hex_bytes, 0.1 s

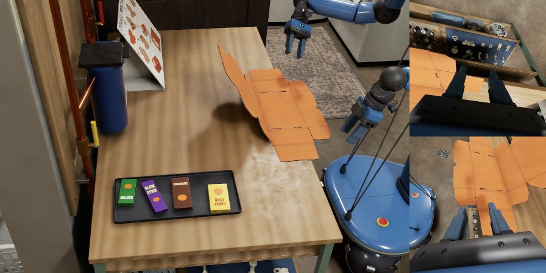R 358 949 1626, -19 60 -78, -90 -43 -11, 44. L 470 975 1167, -41 91 -5, 11 0 -99, 45. Base. Camera 1822, 1 65 76, 100 -1 0

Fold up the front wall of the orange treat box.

81081981F8217E87B673A80F7DE7FE8017E27FF738800800800
